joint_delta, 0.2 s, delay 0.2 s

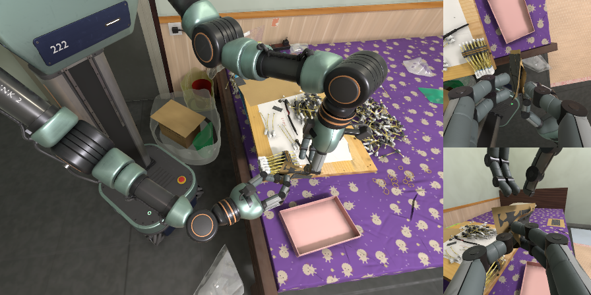R joints 30 -11 47 88 -60 -16, 643 85 865, 39 92 0, 92 -39 0, 0, tips 0 -3 145, 12 0 145, -12 5 147. L joints 60 -11 47 -5 -107 125, 669 130 927, 0 -1 -100, 46 -89 1, 18, tips 0 18 145, 12 -18 146, -12 -17 146. Torso joints 679. Camera 683 -233 1390, -35 47 -81, 79 61 1

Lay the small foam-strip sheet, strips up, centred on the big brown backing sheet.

R500500500500500499500t500515492i500492496m500487494 L478506500500522460487t500494498i500505499m500506499
